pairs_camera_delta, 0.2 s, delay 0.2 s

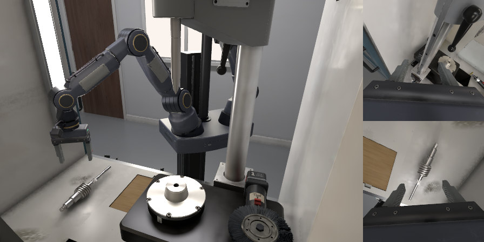R -375 131 795, 0 91 41, -99 7 -15, 84. L 177 -203 688, 12 84 -53, -96 -3 -28, 67. Camera 619, 1 -91 -41

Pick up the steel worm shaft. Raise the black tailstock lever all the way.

R: position x=+1 y=+4 z=+1 rotation rx=-0.1 ry=+3.1 rz=+1.5 | L: position x=-17 y=+4 z=-13 rotation rx=-3.9 ry=+0.4 rz=-0.7 grip=-6
